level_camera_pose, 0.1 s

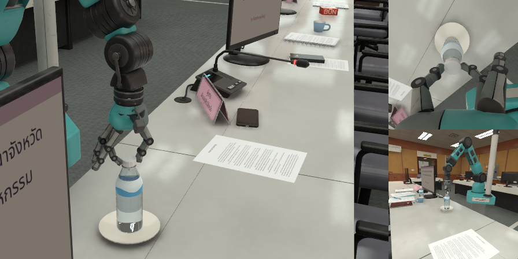R -115 470 941, -1 100 -1, -91 -1 -42, 27, tips 0 -22 122, 19 74 118, 0 19 123, -19 65 122. Camera 650, 2 39 92, 100 -5 0
R471617485499600499409499458027t500500500i500500500m500500500r500500500

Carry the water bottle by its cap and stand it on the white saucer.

R471618485499600499409499458027
